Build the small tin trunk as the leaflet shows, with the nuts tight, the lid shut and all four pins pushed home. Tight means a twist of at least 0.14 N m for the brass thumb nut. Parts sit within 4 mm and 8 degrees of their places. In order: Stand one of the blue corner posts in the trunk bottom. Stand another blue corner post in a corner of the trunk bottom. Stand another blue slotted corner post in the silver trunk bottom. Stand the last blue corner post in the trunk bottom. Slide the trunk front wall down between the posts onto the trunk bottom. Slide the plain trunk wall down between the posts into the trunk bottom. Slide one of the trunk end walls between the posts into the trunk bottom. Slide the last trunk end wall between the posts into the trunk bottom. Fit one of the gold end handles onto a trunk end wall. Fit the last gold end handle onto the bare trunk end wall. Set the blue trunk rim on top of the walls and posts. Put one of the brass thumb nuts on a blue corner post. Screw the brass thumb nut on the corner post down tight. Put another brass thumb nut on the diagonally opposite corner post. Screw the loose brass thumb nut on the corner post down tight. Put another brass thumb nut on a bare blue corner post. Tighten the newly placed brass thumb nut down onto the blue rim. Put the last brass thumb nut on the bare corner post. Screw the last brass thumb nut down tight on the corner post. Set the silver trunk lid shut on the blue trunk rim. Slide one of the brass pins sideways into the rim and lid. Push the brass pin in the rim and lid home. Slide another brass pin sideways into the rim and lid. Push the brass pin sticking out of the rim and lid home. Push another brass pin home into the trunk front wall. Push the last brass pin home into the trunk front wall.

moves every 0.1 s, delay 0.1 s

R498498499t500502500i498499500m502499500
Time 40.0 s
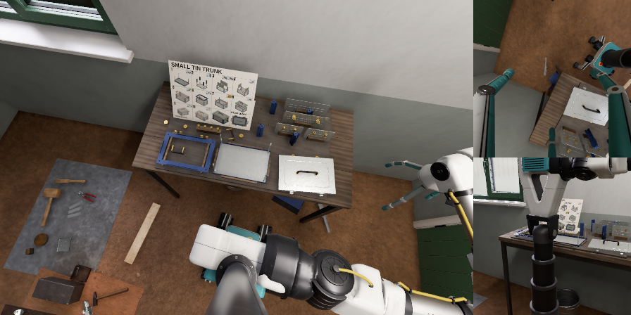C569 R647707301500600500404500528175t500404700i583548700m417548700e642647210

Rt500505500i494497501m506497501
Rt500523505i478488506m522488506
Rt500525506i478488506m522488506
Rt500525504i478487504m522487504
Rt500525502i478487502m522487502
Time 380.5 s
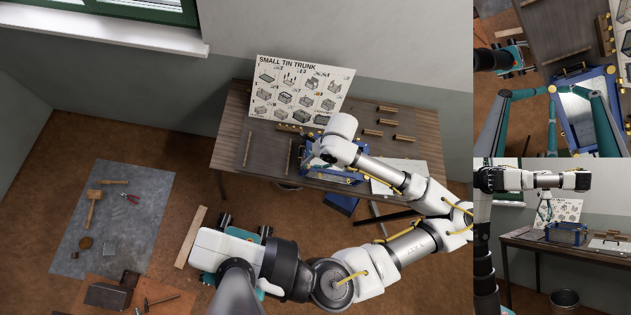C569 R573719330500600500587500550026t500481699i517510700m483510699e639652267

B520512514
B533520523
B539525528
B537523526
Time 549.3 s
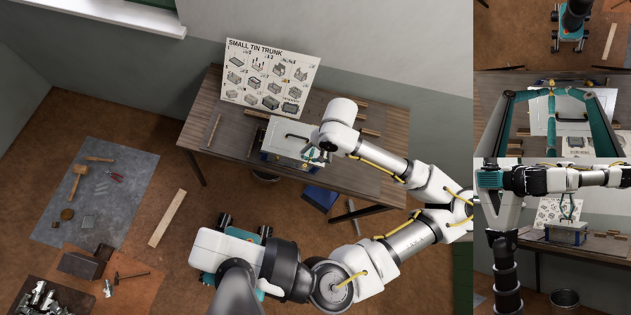C569 R570707332502600498431503572007t500488699i508504699m493503699e636646274

hold
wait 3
R499506499501500502500
R500512498502500503500
R501516498
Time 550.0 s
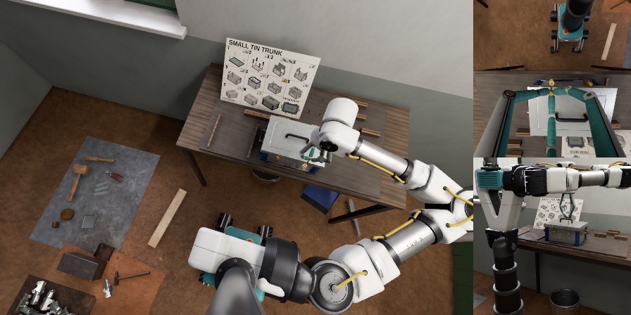C569 R570708332501600498431502572007t500488699i508504699m493503699e636646274

R500514498
Ri491490495
hold
hold
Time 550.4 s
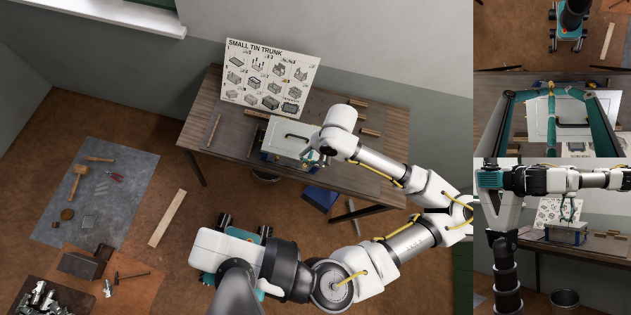C569 R570712332499600499431500572007t500487699i508504699m493503699e637649271

hold
R499500499
R499501500
R499502499
R498502500
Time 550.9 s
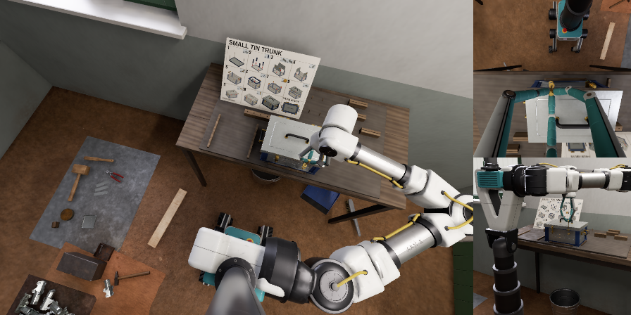C569 R570713332499600499431500572007t500487699i508504699m493503699e637649271

R498502499500500501500
R498502499
R499502499
R499503499
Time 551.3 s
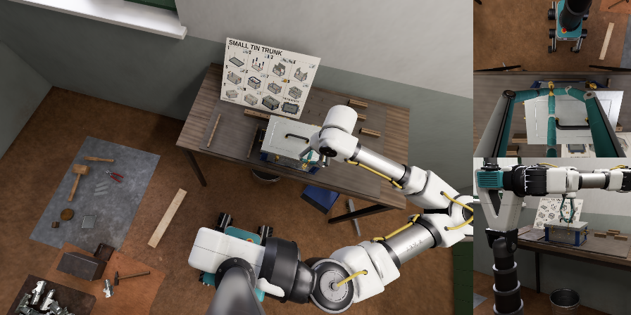C569 R570714332498600499431500572007t500487699i508504699m493503699e637650271

R499505499
R498506499
R498506499
R499505500
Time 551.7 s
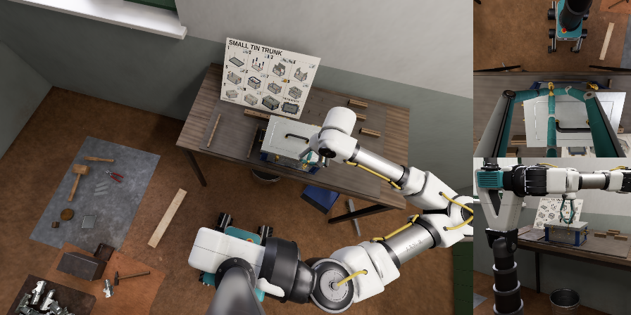C569 R570716332498600499431500572007t500487699i508504699m493503699e637651271

R499505500
R499506499
R498506499
R498507499
